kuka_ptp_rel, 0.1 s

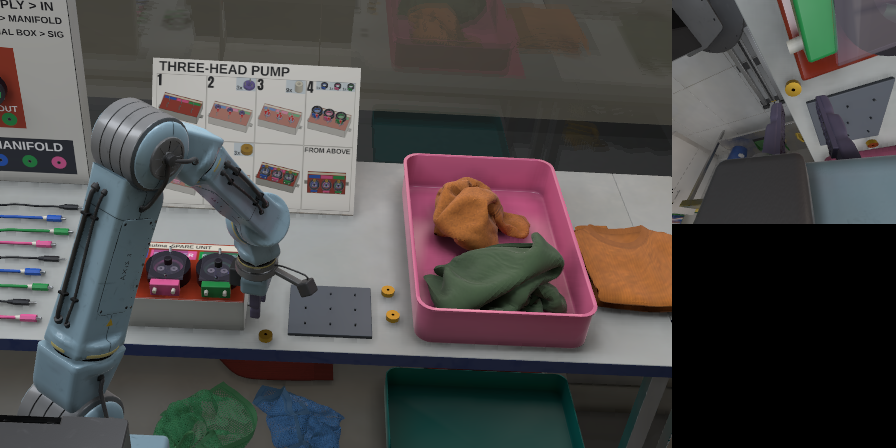R joints 35 19 -3 125 -9 42 -132, 367 -234 79, 0 1 -100, 99 -16 0, 32. Torso joints 471. Camera -809 -322 1177, 79 -3 -61, 1 -100 5

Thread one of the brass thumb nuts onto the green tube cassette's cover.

PTP_REL {A1 0.48, A2 1.44, A3 0.22, A4 0.41, A5 0.10, A6 -2.32, A7 -1.00}
